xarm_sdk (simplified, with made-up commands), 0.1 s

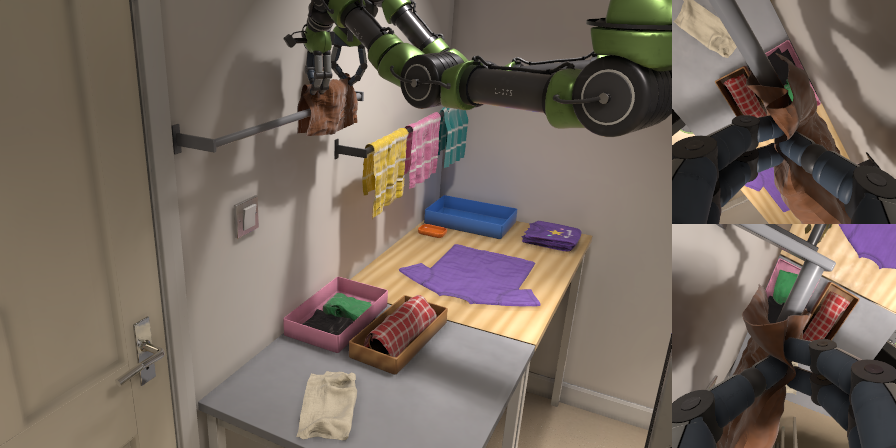R 797 -207 685, 2 0 -100, -87 -50 -2, 0, tips 0 -6 143, 12 7 145, -12 7 145. L 798 -47 685, 3 0 -100, 82 -57 2, 0, tips 0 5 143, 12 -6 145, -12 -6 145. Base. Camera -6 1262 951, 46 -81 -37, -87 -50 1
right.set_servo_cartesian([796.7, -206.8, 685.3, -178.9, -0.5, -59.9])
right.set_gripper_position(0)
right.move_thumb(0.0, -6.3, 143.1)
right.move_index(11.5, 7.1, 145.2)
right.move_middle(-11.5, 6.9, 145.3)
left.set_servo_cartesian([797.7, -47.1, 685.5, 178.8, -0.9, 55.4])
left.set_gripper_position(0)
left.move_thumb(0.0, 5.5, 142.7)
left.move_index(11.5, -6.4, 144.6)
left.move_middle(-11.5, -5.9, 144.7)
base.move(0.0, 0.0, 0.0)

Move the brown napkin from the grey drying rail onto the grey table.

right.set_servo_cartesian([788.0, -206.7, 711.9, -177.7, -1.2, -60.0])
right.move_thumb(0.0, 0.5, 139.9)
right.move_index(11.5, 1.4, 143.1)
right.move_middle(-11.5, 1.0, 142.6)
left.set_servo_cartesian([788.4, -46.9, 712.9, 177.7, -1.6, 55.4])
left.move_thumb(0.0, -13.3, 131.8)
left.move_index(11.5, 9.6, 136.6)
left.move_middle(-11.5, 8.8, 136.8)
